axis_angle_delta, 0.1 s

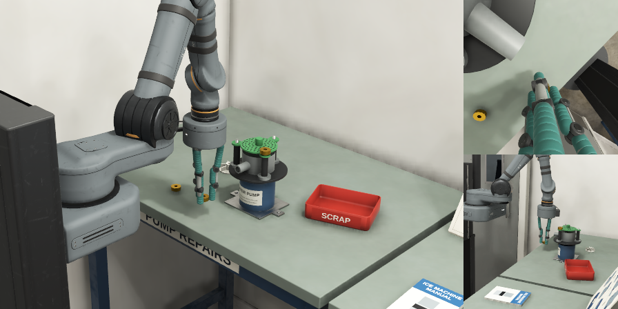R 445 57 60, -1 0 -100, -15 -99 0, 23. Base. Camera -686 -1116 912, 66 63 -42, 70 -72 2

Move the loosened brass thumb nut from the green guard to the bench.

position: -0.3 0.0 -2.7; rotation: -0.02 -0.01 -1.00 20.1; gripper: 1.6
base: 0.0 0.0 0.0
